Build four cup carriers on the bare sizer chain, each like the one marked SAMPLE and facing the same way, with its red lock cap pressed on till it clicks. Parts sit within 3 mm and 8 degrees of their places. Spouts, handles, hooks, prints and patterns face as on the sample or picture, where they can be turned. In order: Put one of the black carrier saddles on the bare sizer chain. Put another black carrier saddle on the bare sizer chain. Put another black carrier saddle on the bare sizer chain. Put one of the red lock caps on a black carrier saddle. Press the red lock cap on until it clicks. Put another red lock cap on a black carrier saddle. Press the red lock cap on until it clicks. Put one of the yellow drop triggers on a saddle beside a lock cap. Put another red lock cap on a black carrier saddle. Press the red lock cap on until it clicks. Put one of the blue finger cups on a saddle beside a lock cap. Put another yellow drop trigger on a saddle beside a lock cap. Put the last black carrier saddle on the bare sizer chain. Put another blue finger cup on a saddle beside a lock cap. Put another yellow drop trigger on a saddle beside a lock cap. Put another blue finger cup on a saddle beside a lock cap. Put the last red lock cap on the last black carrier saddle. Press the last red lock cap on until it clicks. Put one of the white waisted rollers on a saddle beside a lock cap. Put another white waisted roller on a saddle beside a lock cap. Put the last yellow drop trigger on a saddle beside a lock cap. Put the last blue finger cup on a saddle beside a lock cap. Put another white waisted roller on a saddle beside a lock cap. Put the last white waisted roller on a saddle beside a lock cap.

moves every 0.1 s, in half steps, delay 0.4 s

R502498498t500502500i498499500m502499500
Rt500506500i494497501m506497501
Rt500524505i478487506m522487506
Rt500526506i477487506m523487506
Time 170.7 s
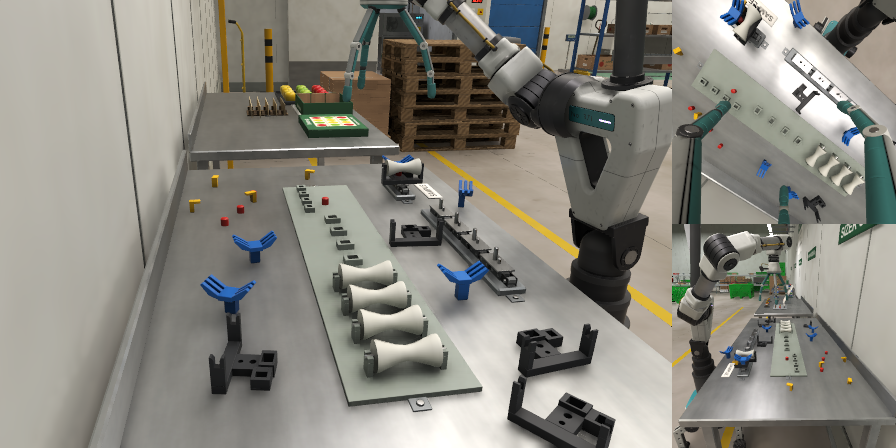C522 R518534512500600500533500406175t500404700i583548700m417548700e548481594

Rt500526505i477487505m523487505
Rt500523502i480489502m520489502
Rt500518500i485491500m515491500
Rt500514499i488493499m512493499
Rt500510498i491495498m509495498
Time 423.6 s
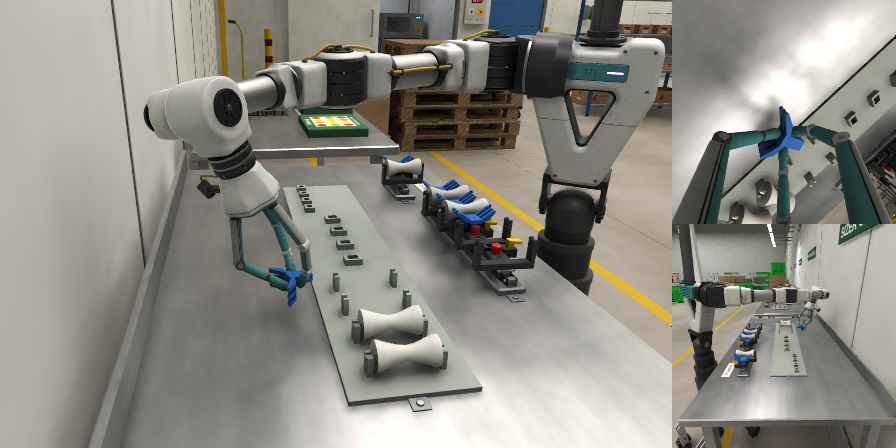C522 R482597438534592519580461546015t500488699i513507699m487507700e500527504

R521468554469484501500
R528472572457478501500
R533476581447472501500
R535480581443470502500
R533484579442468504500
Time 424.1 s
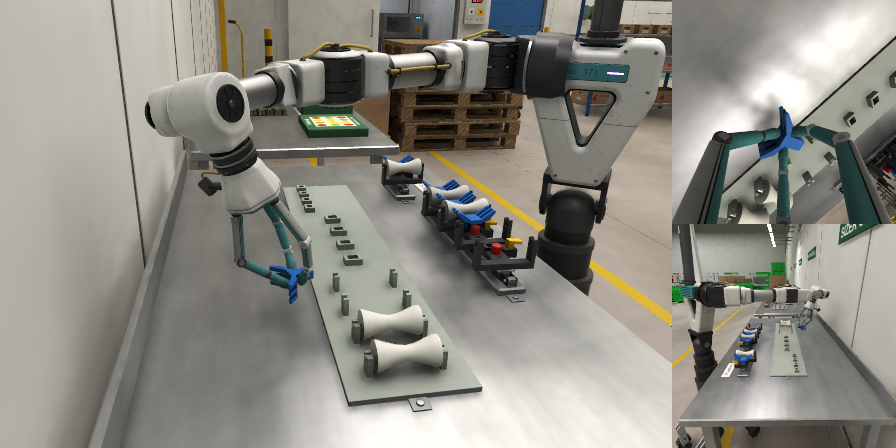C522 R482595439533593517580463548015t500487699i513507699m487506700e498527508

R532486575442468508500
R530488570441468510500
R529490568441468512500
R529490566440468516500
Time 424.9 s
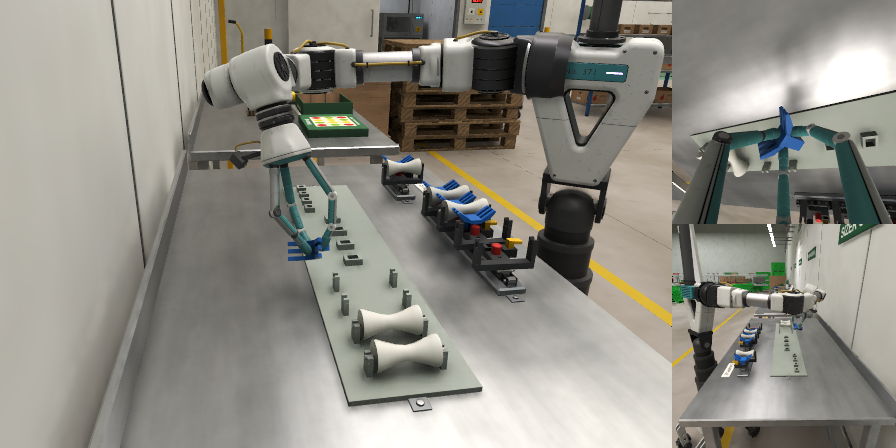C522 R489591458528592473560505580015t500488699i513507699m487506700e488529565

R527502564443474526500
R525504563442476528500
R525506563442478530500
R525508567443482535500
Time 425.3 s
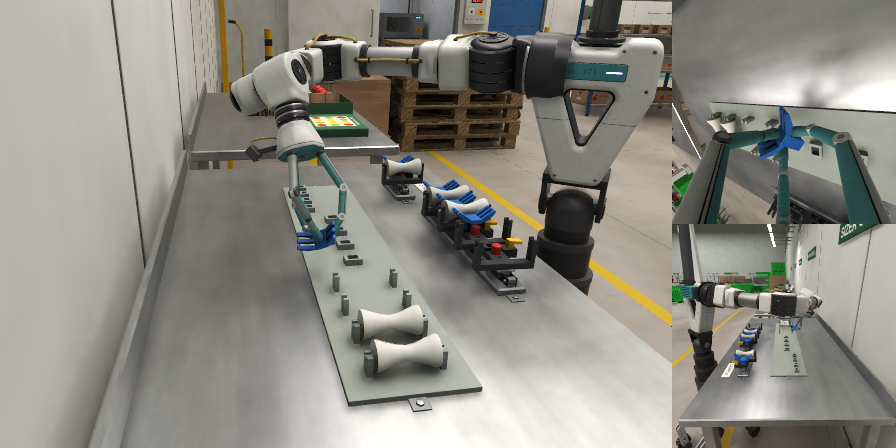C522 R493590466526583450544536582015t500488699i513507699m487506700e494526590

R524512571445484537500
R527516576445486537500e609578608
R531518579447486537500
R533518569452488532500
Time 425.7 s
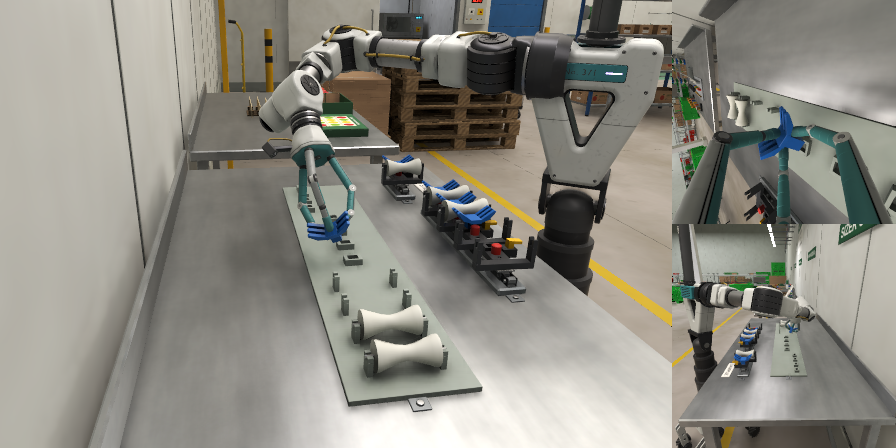C522 R497589475523568430525565572015t500488698i513507699m487507699e506521609

R533518556463490526500
R524514535475494516500
R515508519488496510500
hold
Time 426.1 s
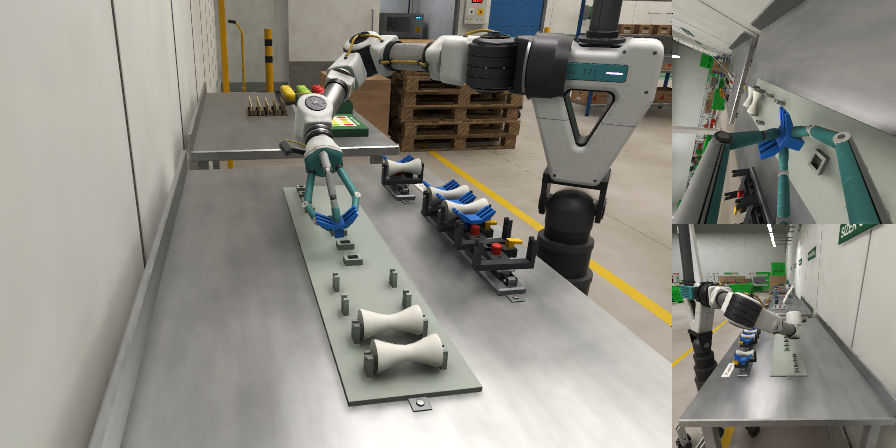C522 R500590486518549415505586551015t500488698i513507699m487507699e521528626

hold
hold
hold
hold
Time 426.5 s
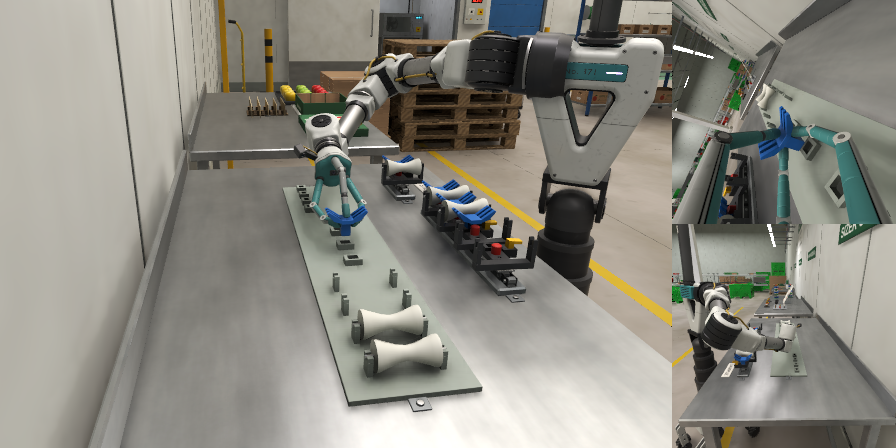C522 R503592492517536408494593535015t500488698i513507699m487507699e535541634

hold
R502498498
R501498496
hold
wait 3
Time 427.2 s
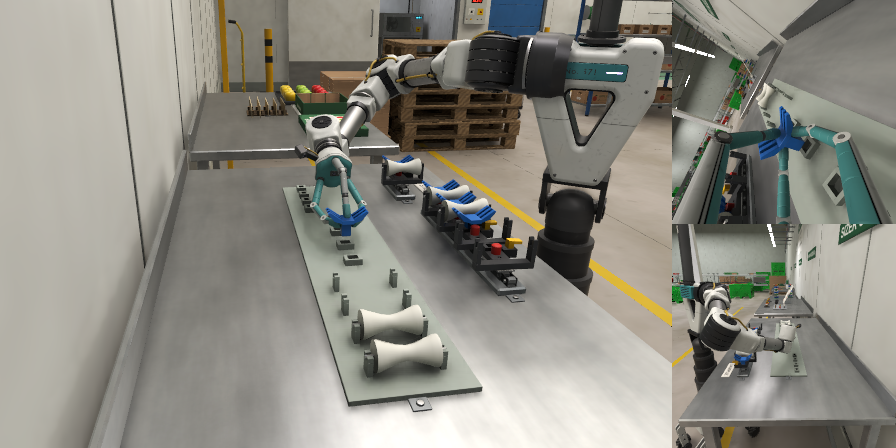C522 R504592493517536408493593535015t500488698i513507699m487507699e535541634

R504504501
R504508501
R502512500
R502510500
R502510500
R502510500
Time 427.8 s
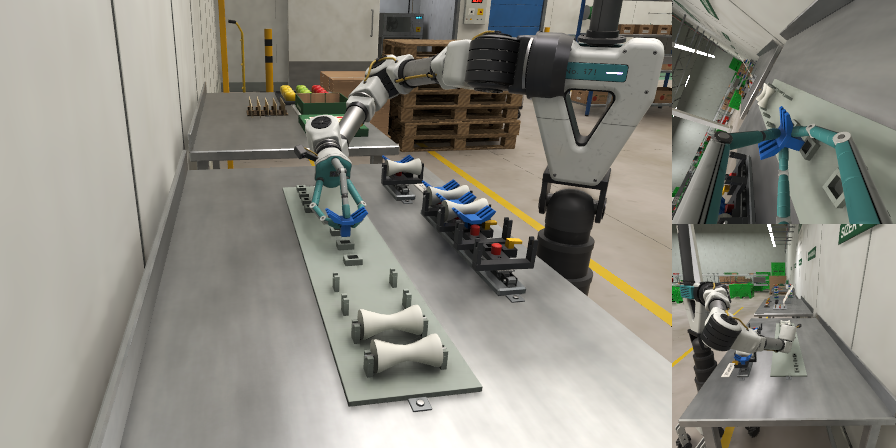C522 R503593492517536408493593535015t500488698i513507699m487507699e534541634

R502514500
R502516500
R502518500m512496496
R502516500
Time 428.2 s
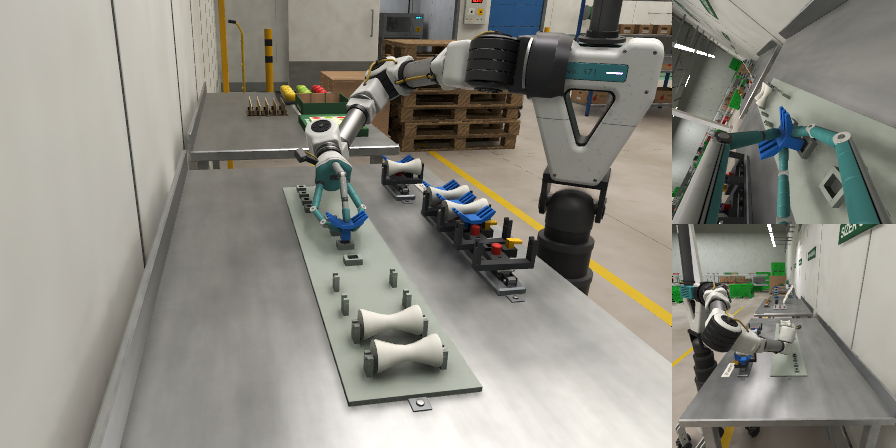C522 R503595492517536408493593535015t500488698i513507699m487507699e534542634

hold
hold
hold
hold
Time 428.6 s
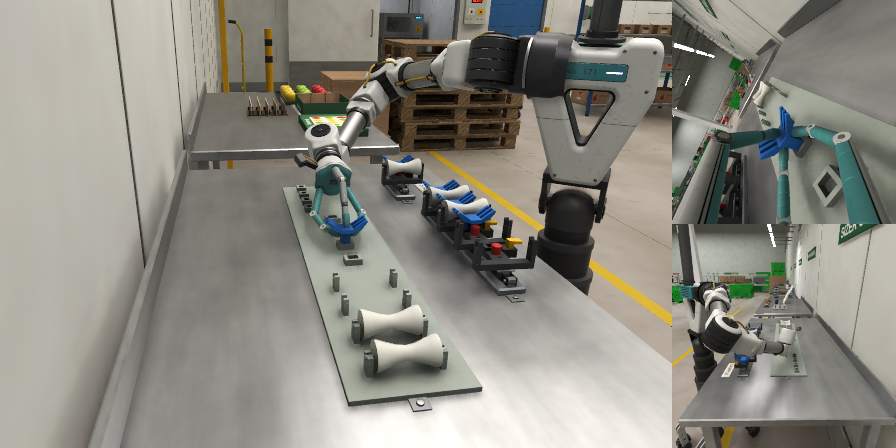C522 R503597492517536408493593535015t500488698i513507699m487507699e534544633

Rt500502499i494498498m506498498
Rt500501500i500500501m500500501
Rt500499500i501500500m499501500
Rt500498500i501501500m499501500
Ri502501499m498501499
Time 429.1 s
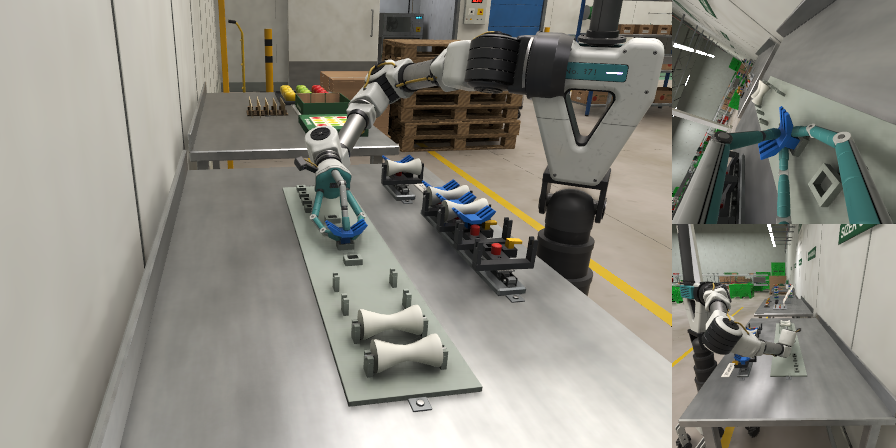C522 R503599492517536408493593535015t500488698i513507699m487507699e534544633

Rt500497500i502502500m498502500
Rt500494501i504503500m496503500
Rt500494501i503502500
hold
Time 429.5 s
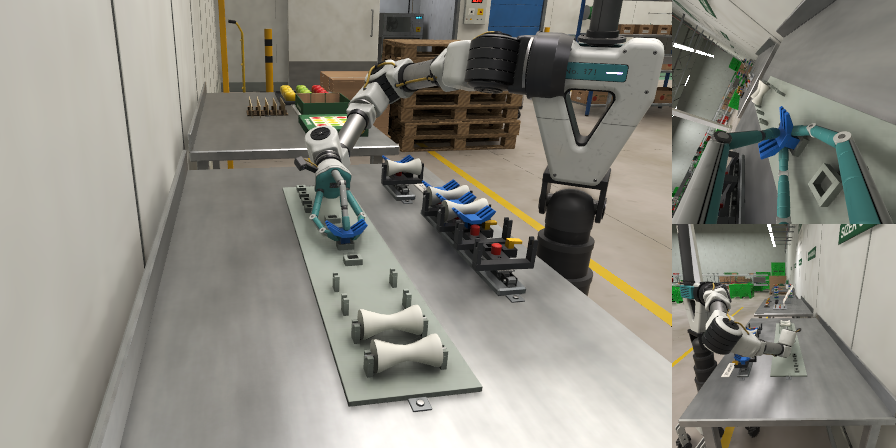C522 R503599492517536408493593535019t500486699i515508700m485508700e534544633

Rt500498500
R501496506
R499492520
R496488534
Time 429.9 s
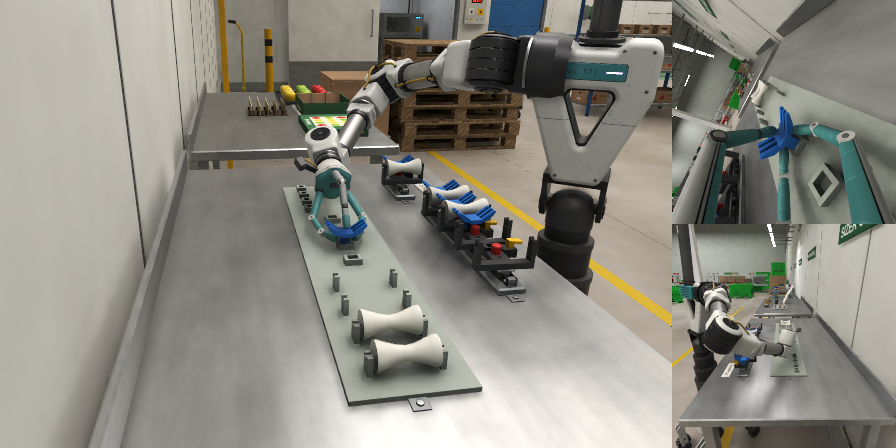C522 R503599492517536408493593535029t500480699i519510700m482510700e534544633

R495482542
R496464536
R498434522
R502404500
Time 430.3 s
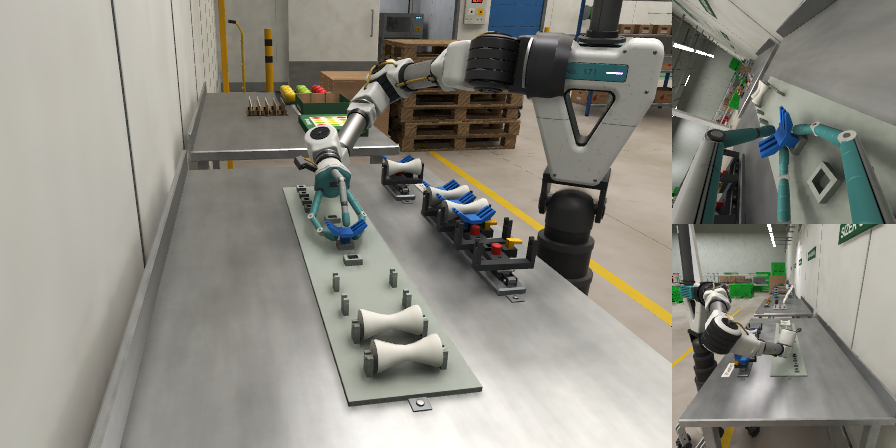C522 R503598494517536408492593535031t500478699i519511700m481511700e535544634

R508382477
R510382463
R511400459
R510430467
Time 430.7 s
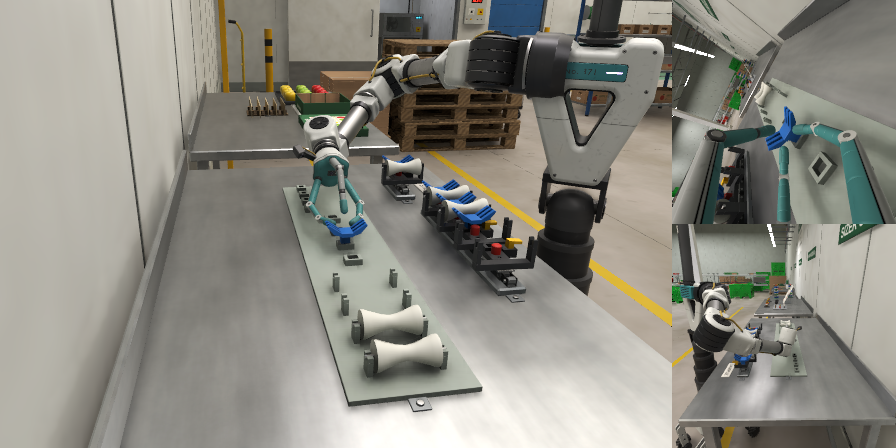C522 R502592499517536408493593535031t500478699i519511700m481511700e539541636

R508460479
R504480490
hold
hold
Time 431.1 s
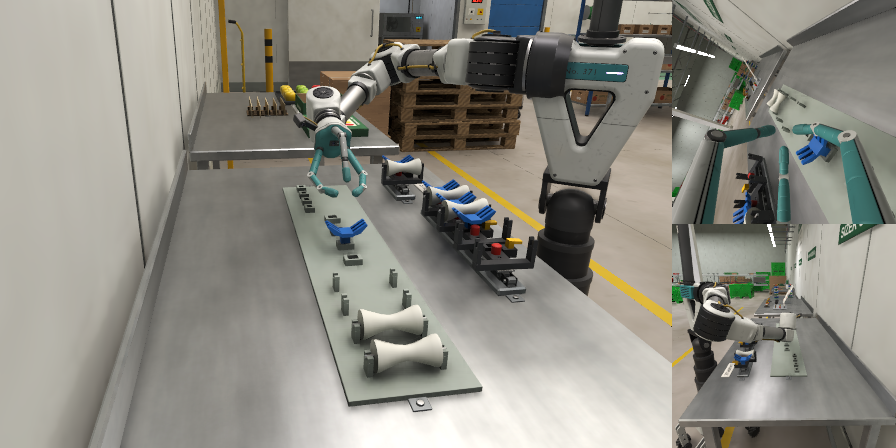C522 R503575494517536408492593536031t500478699i519511700m481511700e537532637

hold
hold
hold
R507496497502498498500
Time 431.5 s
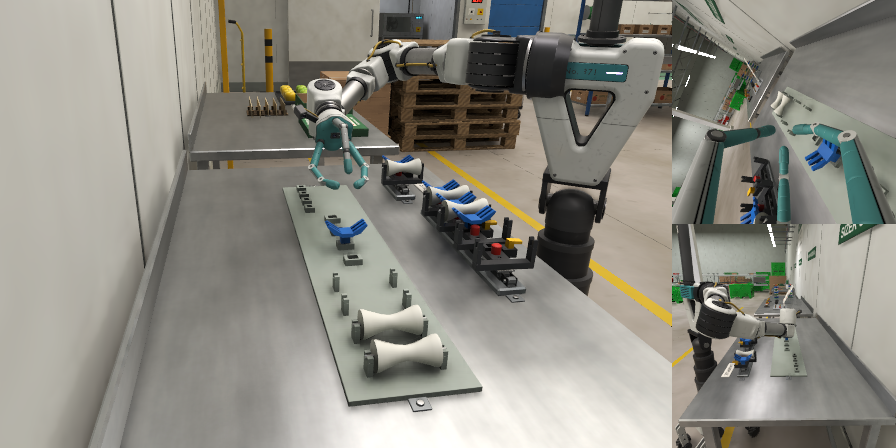C522 R503572492517536408493593535031t500478699i519511700m481511700e536531636

R512496492503494494500e487504494
R519494487506492491500e478508484
R523494482510488488500e469510480
R530494477515484482500e458510474
R535496476520482479500e449508467
R539498474527480474500e439506457
R539500476533480473500e432506446
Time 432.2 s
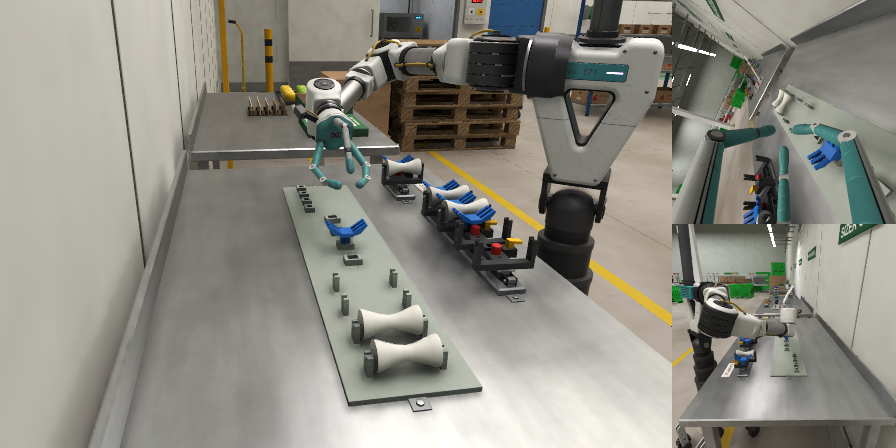C522 R505572491520537409494593536031t500478699i519511700m481511700e534531635

R536502478541482473500e427500441
R530504481551486474500e422496434
R523506484559490478500e418494423
R512506488566498483500e421490417
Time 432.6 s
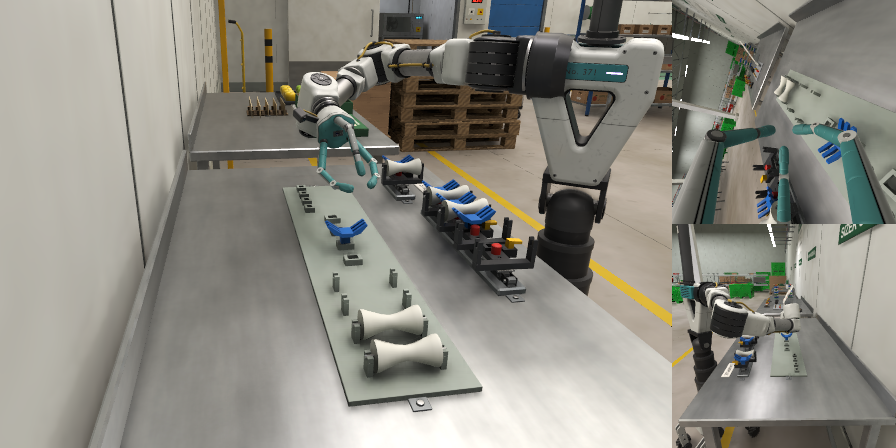C522 R510572488532542415500590544031t500478699i519511700m481511700e527532630

R499506492571506488500e422486411
R487502494574514493500e427480406
R472496495577524499500e430476402
R460488495576532507500
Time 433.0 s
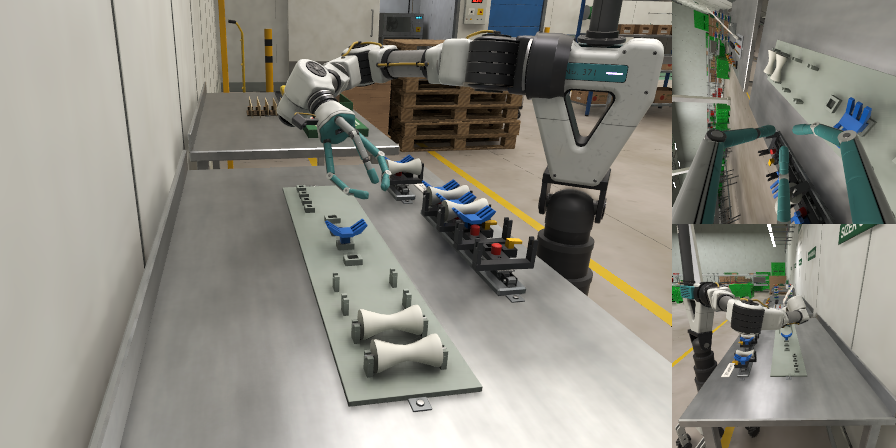C522 R516574486546556430507576565031t500478699i519511700m481511700e515531620

R452478494573542515500
R446470493568548520500
R443460490561554523500
R443454490554556526500
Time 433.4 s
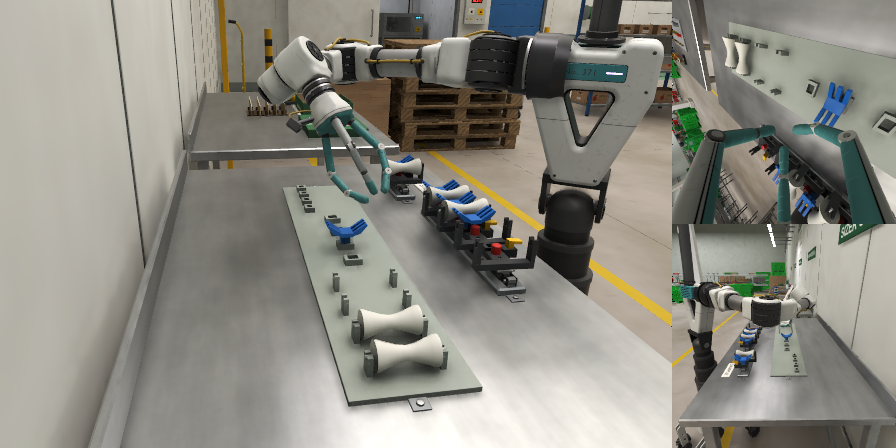C522 R515576486547575454515545588031t500478699i519511700m481511700e503529606

R445448488546556528500
R449444489538556529500
R455444490532552528500
R463448491524548525500
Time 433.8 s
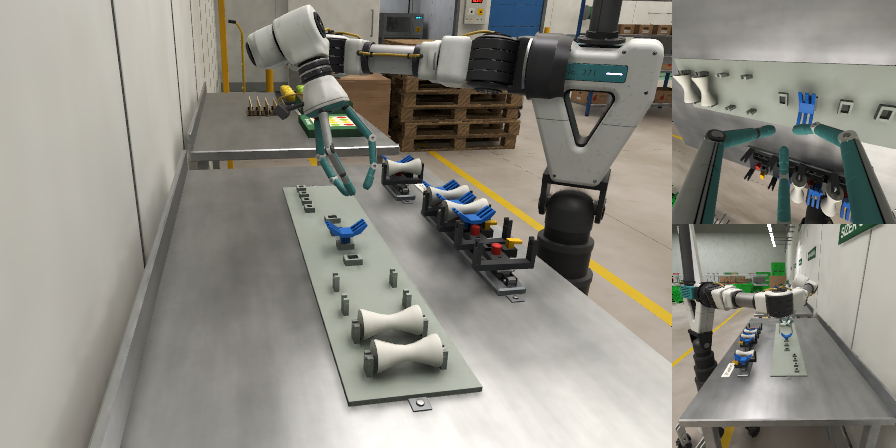C522 R505574487532592476534512593031t500478699i519511700m481511700e495524591

R471454493519540522500
R481462495513532519500
R487470496510522514500
R494480497506514509500
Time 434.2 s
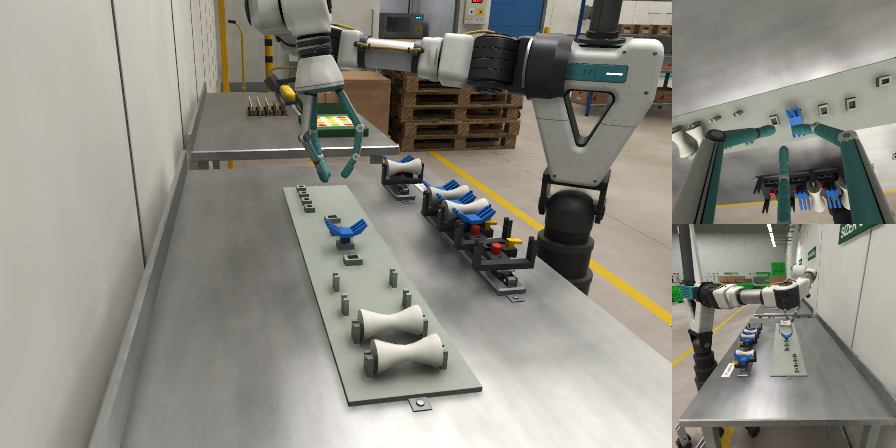C522 R495567486513599491559499580031t500478699i519511700m481511700e491518578

hold
R502494500
hold
hold
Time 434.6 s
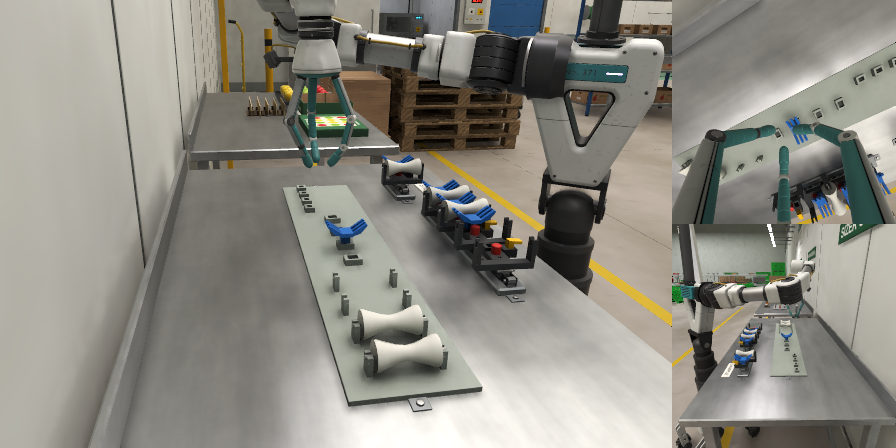C522 R490561486502600499574499567031t500478699i519511700m481511700e489514571

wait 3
R504498503
hold
hold
R513514504498500500500t500494500i505503500m495503500
R523534506496500499500t500489500i509506500m490506500
R541566511494500499500t500488500i510506500m489506500
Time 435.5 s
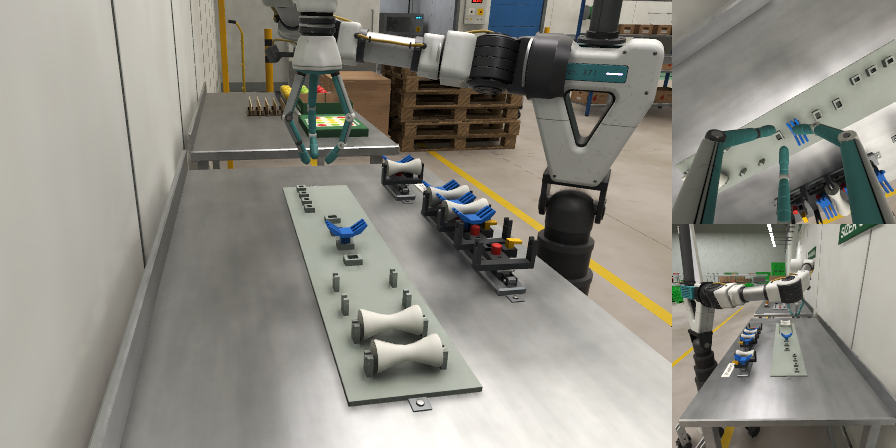C522 R490560486500600500576500565031t500478699i519511700m481511700e489514570

R554590516490500498500i507504500
R564608517488500498500
R566612518488500498500t500499500
R556598516
R543576512494500499500
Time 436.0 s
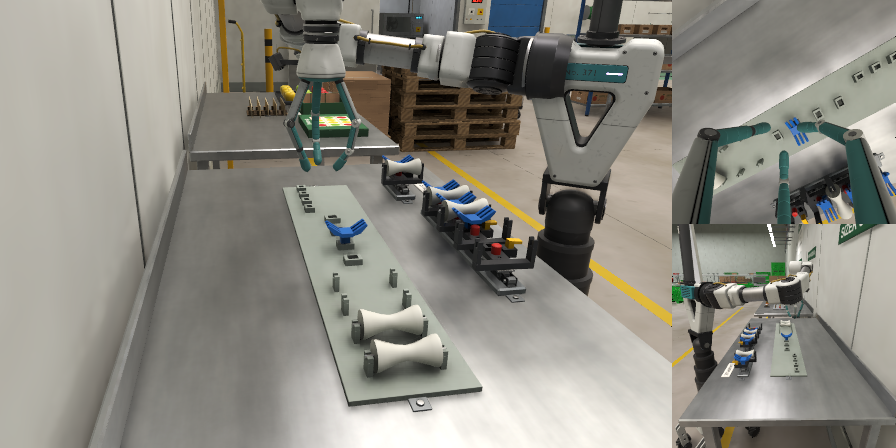C522 R492564486500600499576501565051t500468699i527516700m472516700e489515573

R525546506
R514522502
hold
hold
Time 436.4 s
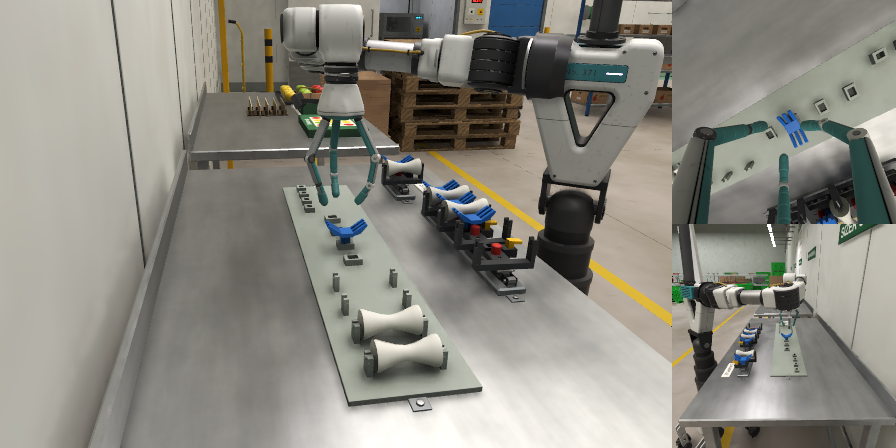C522 R501581488501600494576504565058t500465699i530517700m469518700e491521580

hold
hold
R502510500
R502524500
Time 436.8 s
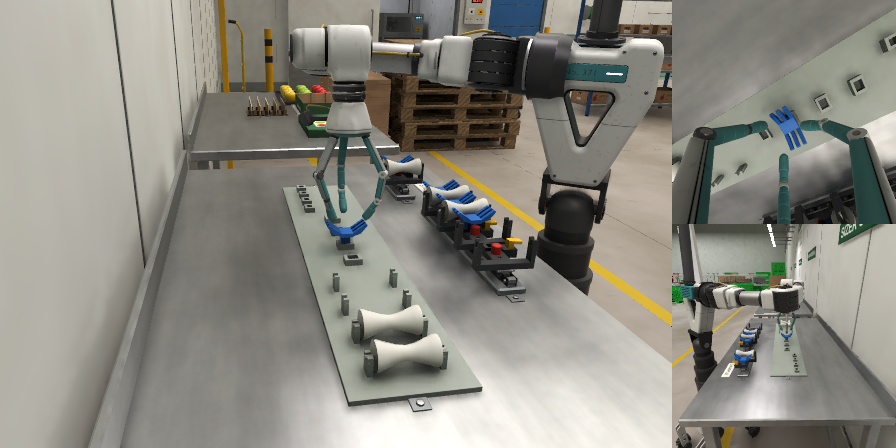C522 R504587489501600492576504565058t500465699i530517700m469518700e492522582

R502536502
R502542502
R504538501
R504530501
hold
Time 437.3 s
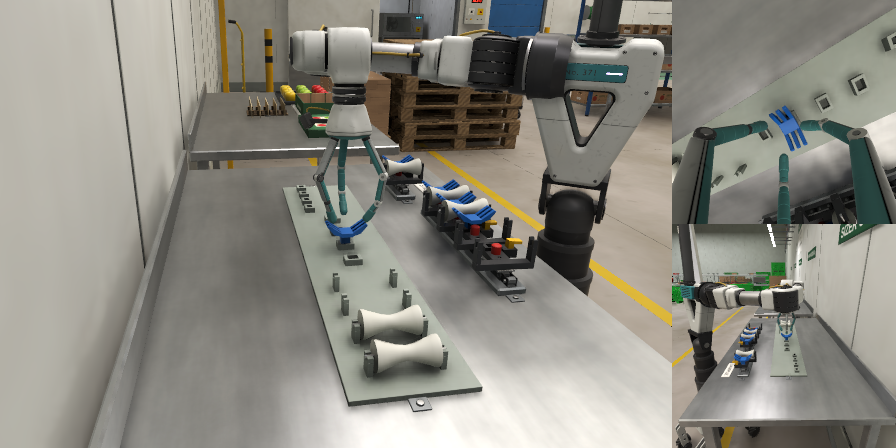C522 R504589489501600492576504565058t500465699i530517700m469518700e492522582

hold
hold
hold
R502498500
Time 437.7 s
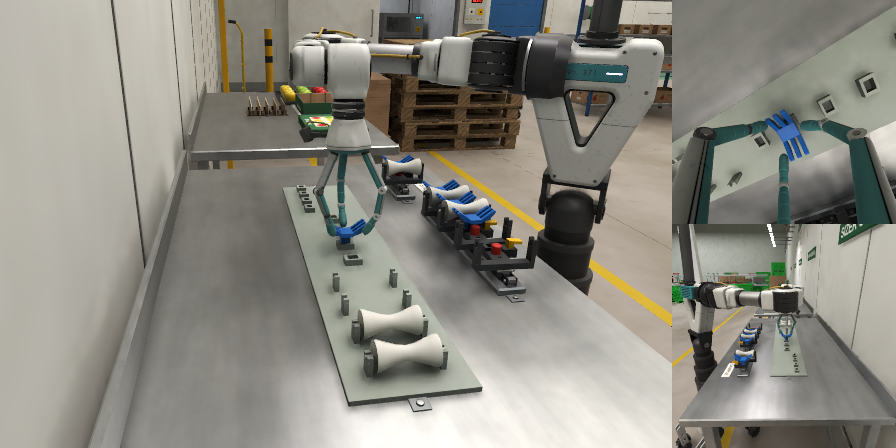C522 R504595489501600492576504565058t500465699i530517700m469518700e492523583

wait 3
Rt500505500i495497500m505497500
Rt500511500i490494500m510494500
Rt500512500i490494500m511494500
Rt500504499i494497498m506497498
Rt500505498i489494496m509496497
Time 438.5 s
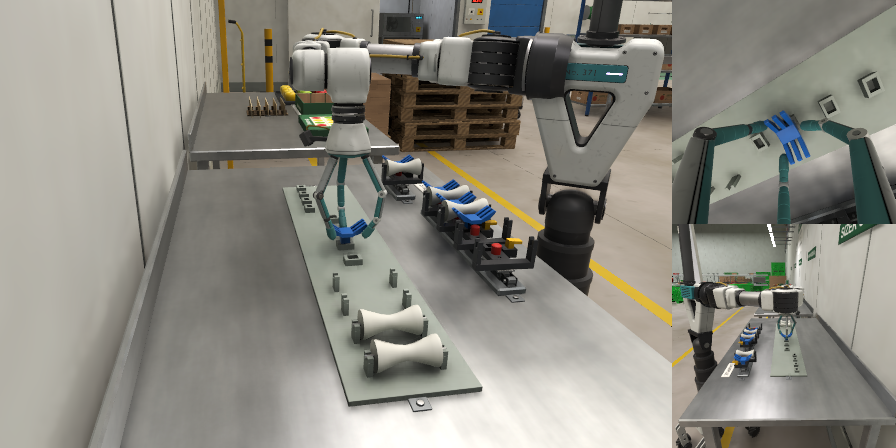C522 R504596489501600492576504565058t500465699i530517700m469518700e492523583

Rt500505498i488493496m508497497
R504490501t500508499i487492497m510497498
R504478501t500507499m509498498
R504466501i488493497
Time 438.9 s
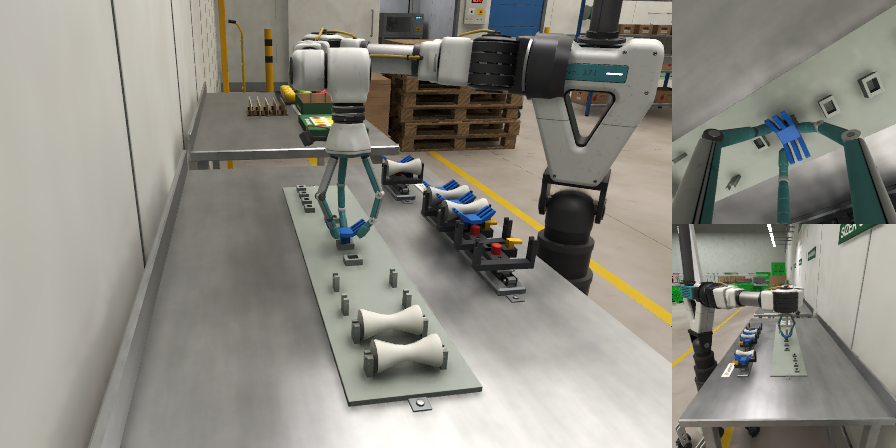C522 R504596489501600492576504565041t500474700i525514700m477512700e492523583

R502460500i488492497m508500499
R502464500
hold
R504486501
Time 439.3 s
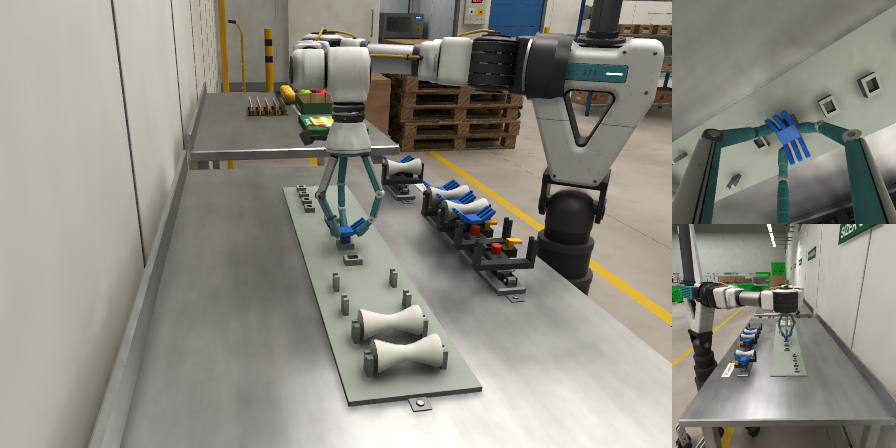C522 R504596489501600492576504565037t500476699i524514700m479510699e492523583

hold
Ri487493496m508496497
hold
hold
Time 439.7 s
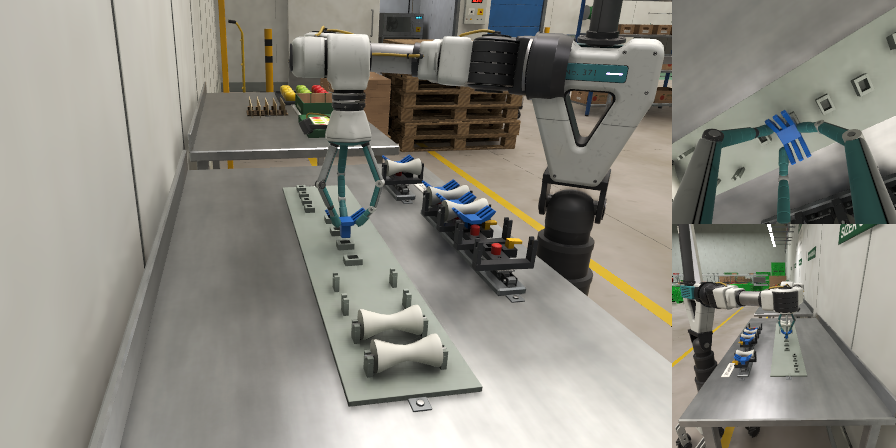C522 R504591489501600492576504565037t500476699i525514700m480511699e492523583

R517486495i488493497m508499498
R536472490
R569456480500502500500e489480468
R596446472i488492497m508501499e485472447
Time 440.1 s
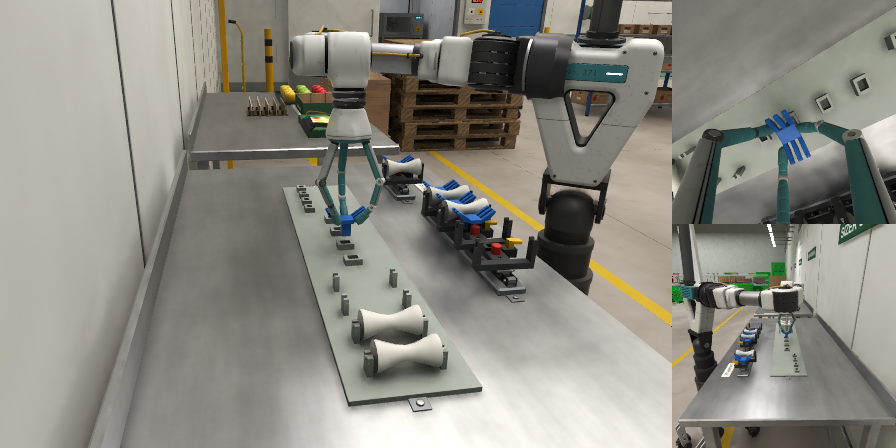C522 R504590489501600492576504565036t500476699i525514700m480509698e492523583

R620440466502504500500e483464424
R629438462e482462407
R635440461504504501500e486456394
R637444461504504501500e492452383
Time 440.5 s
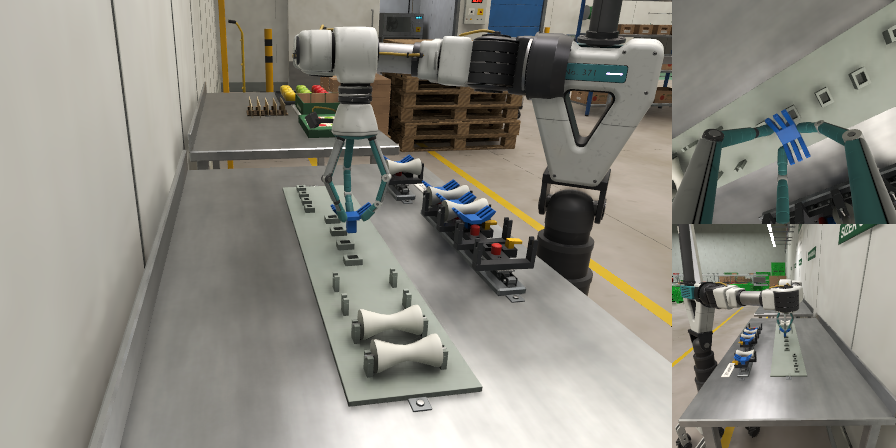C522 R508587487501600492576504565036t500476699i525514700m480509698e491522580

R641456460504504501500e500448370
R643470460
R645484458502504500500
R643496460502504500500
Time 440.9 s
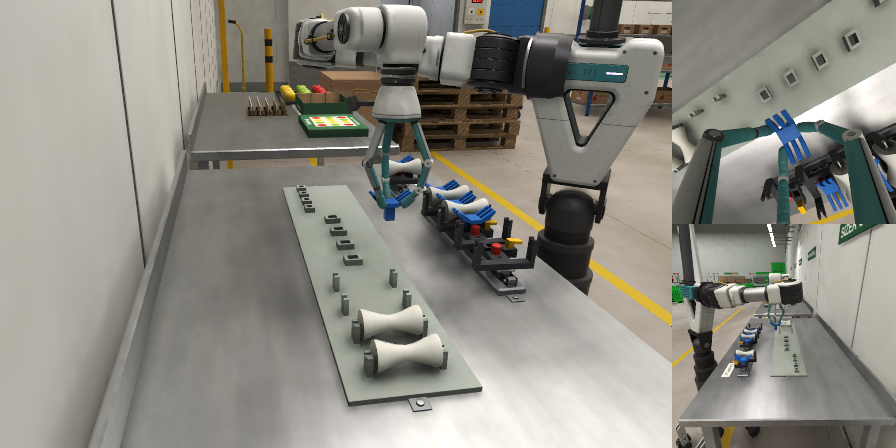C522 R527578482501600493577504563036t500477699i525514700m481510699e488515566

R632522462
R613548469
R581562480e523510417
R549560488500500498500
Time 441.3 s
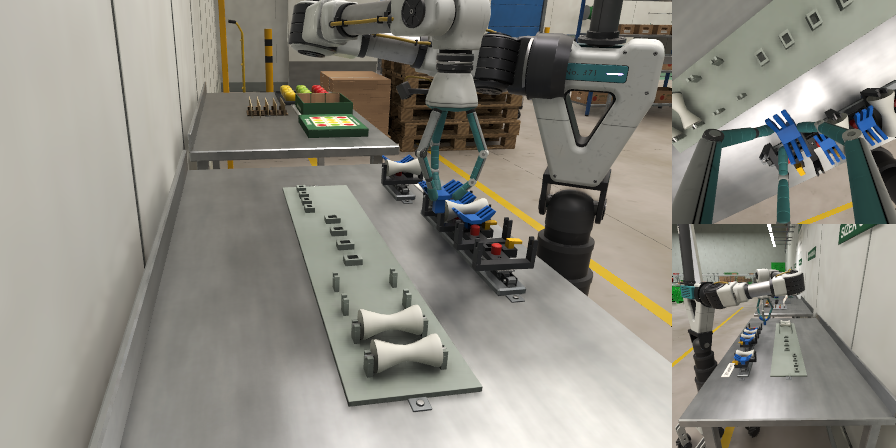C522 R548573475499600494578504562036t500477699i525514700m481510699e489507543

R525542496
hold
Rm508501498
hold
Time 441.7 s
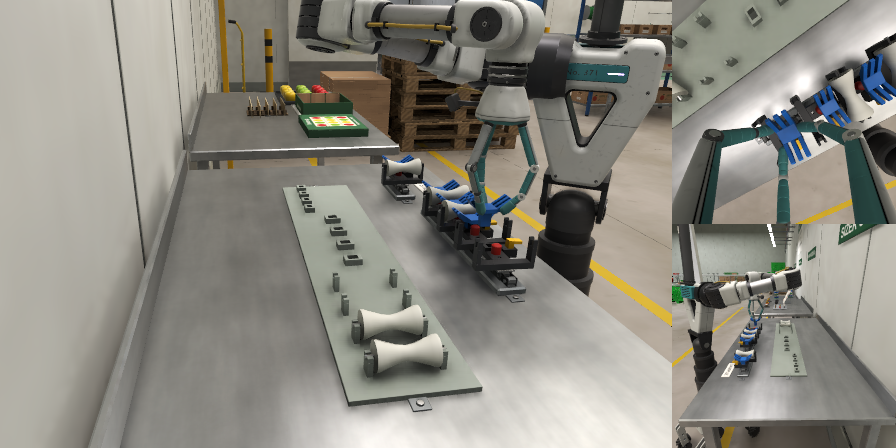C522 R566578470499600496579504561036t500477699i525514700m481510699e494504522

hold
Ri487493497m507497498
R502498500
R502500500
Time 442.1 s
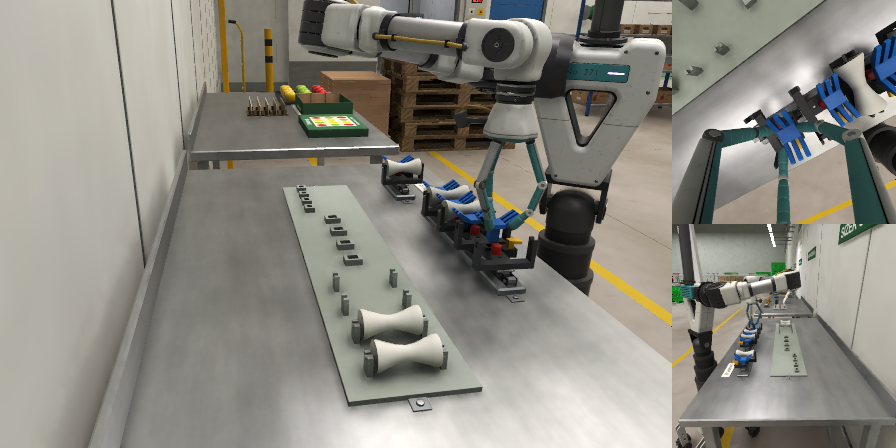C522 R569584469500600496579503561036t500477699i525514700m481510699e495506519

R502504500
R502506500
R502508500
R504508501
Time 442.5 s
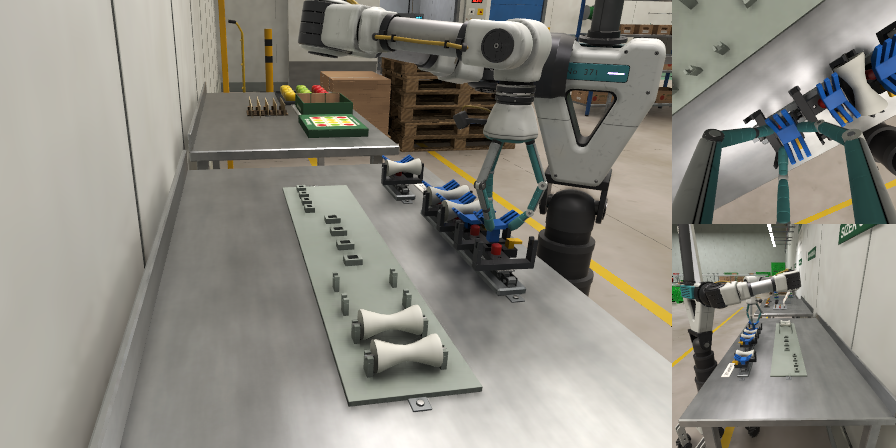C522 R569584469500600496579503561036t500477699i525514700m481509698e495506519

R504510501
R504514501502502502500
R504518501
R502518498
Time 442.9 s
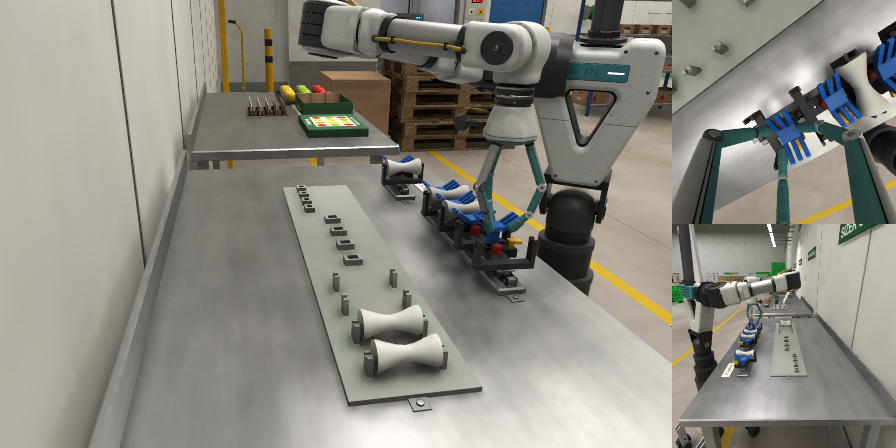C522 R569585469500600496579503561036t500477699i525514700m480509698e495507519

R502516498502500500500m508500498
R502510498502500500500
hold
Ri488492496
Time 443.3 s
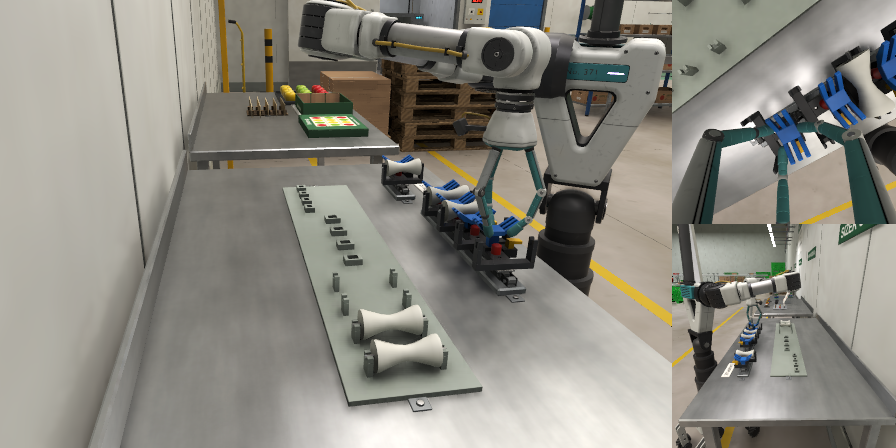C522 R569587469499600496580503560036t500477699i525514700m480509698e495508518

hold
hold
Rt500502499i494496498m504500499
R502498500500498502500t500501500i500500501m500500501
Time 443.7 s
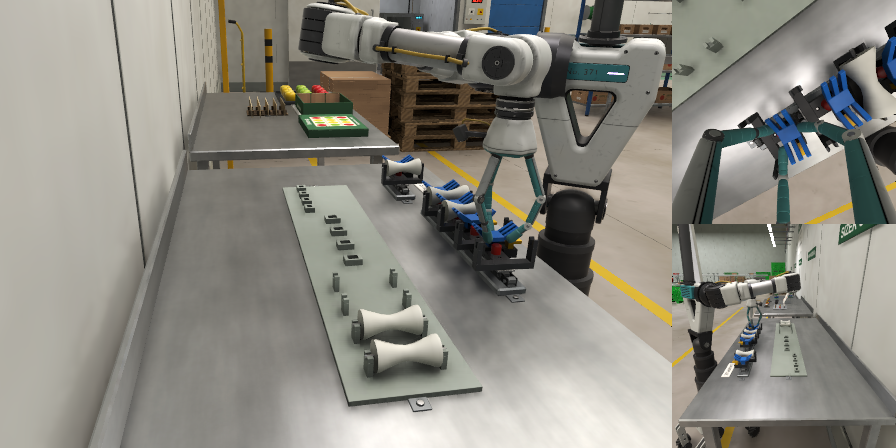C522 R569589469499600497580502560036t500477699i525514700m481510698e495509517

Rt500499500i501501500m499501500
R502494500500500500500t500498500i501501500m498501500
R502476500t500497500i501500499
R500454498500500500500t500497500i502501500m497502500
R489440480500494500500t500493500i504503499m493505500
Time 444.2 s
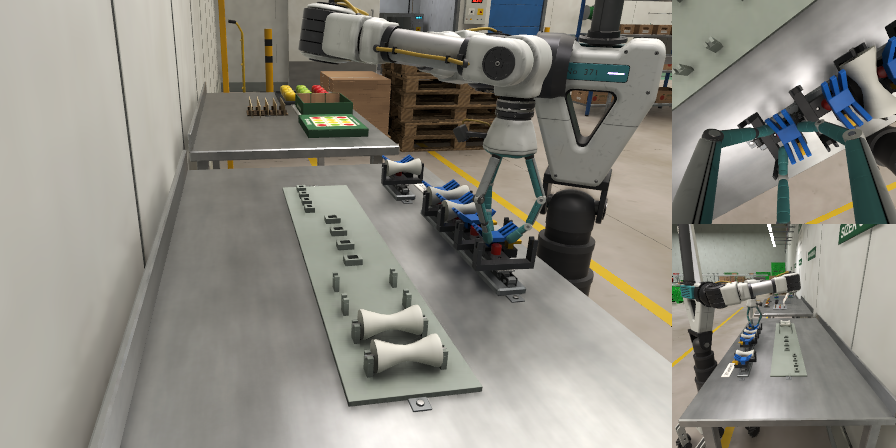C522 R569589469499600497580502560037t500477699i526514700m481510699e495509517

R475438459500488500500t500493501i502502500m493505501
R452450427502476500500m495504501e501486504
R432466399502462500500
R419482380502450502500t500499500i499499500m499501500
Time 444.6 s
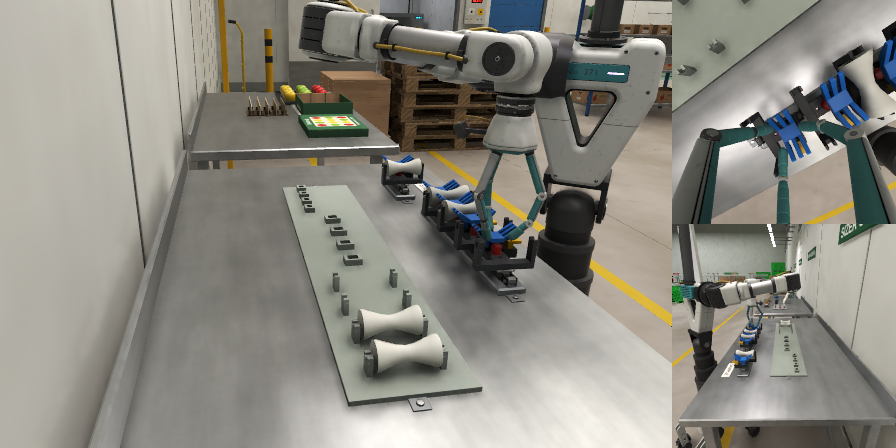C522 R569587469499600497579503561042t500474699i528515700m478511699e495508517

R413496371502440502500
R411504369500434502500
R411512369500430502500
R411518369500428500500e521522449
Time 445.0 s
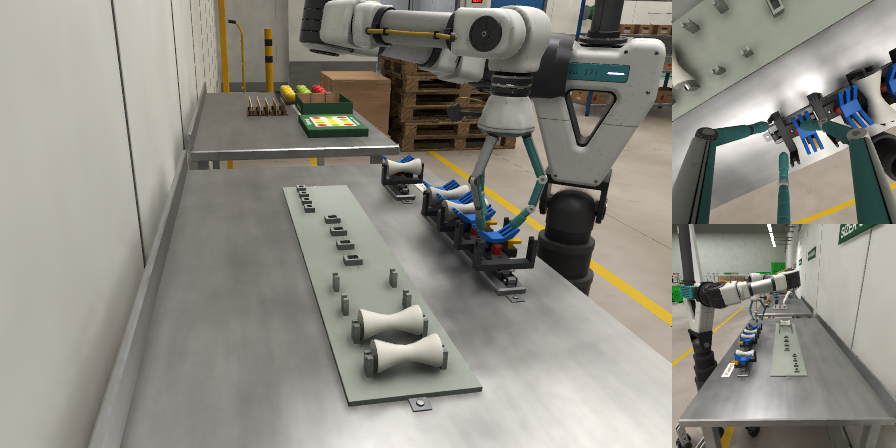C522 R563579459499600498573502569054t500467700i530517700m472516700e495505517

R413524371500426500500e526520444
R413528371500428502500
R413532371498432502500
R413536373498440502500
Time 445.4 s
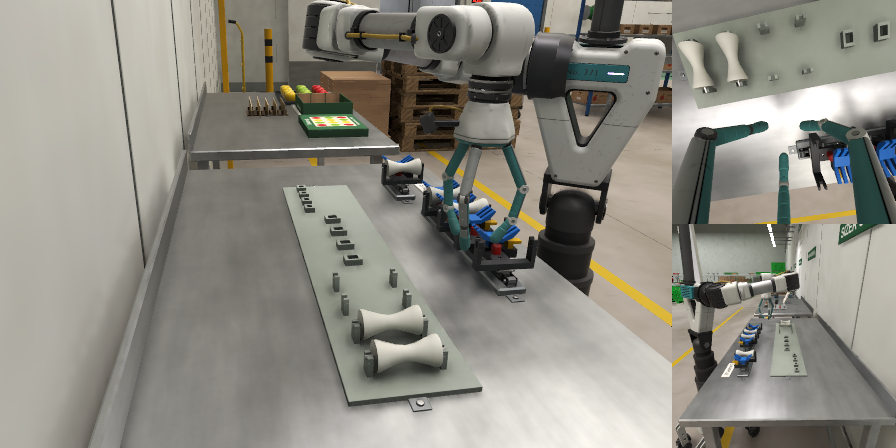C522 R549579439500600499546501589055t500466700i530517700m471516700e497508512

R418538378498448502500
R432536399498460502500
R450530424498472502500
R471518454498482502500
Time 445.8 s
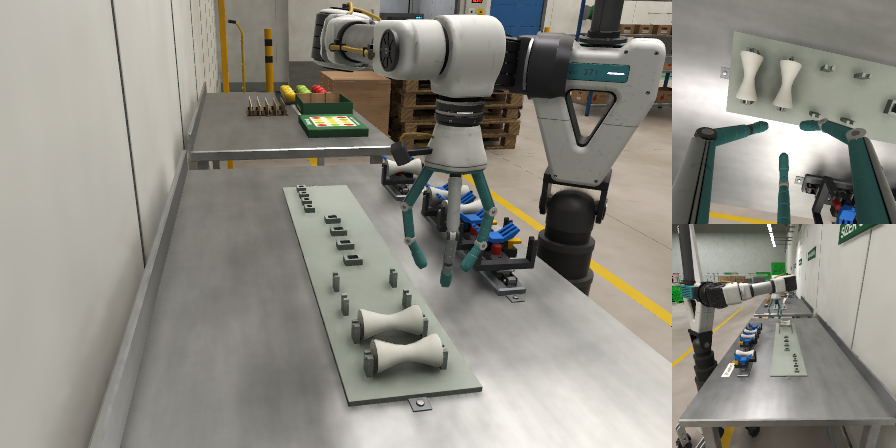C522 R535583419501600500510500600055t500466700i530517700m471516700e502511502

R486510477
hold
hold
hold
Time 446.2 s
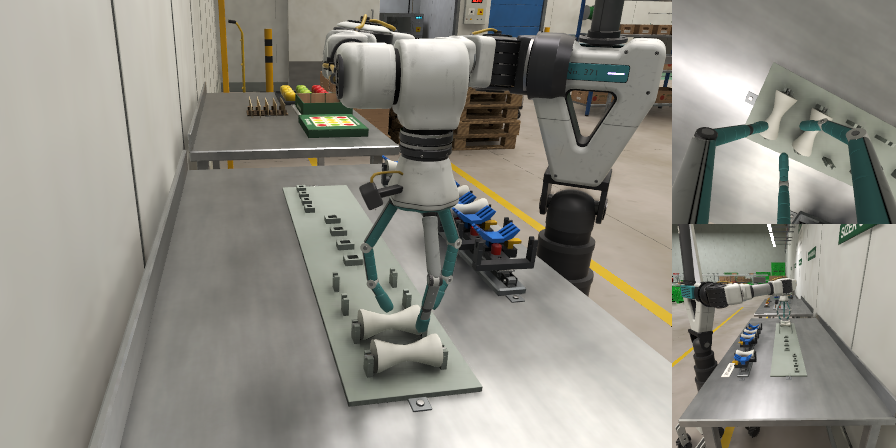C522 R523589402501600501486500599055t500466700i530517700m471516700e510516490

hold
R504510503t500503500i497499500m503499500
R504522503i497498499
R504536503t500507498i491495498m508495498
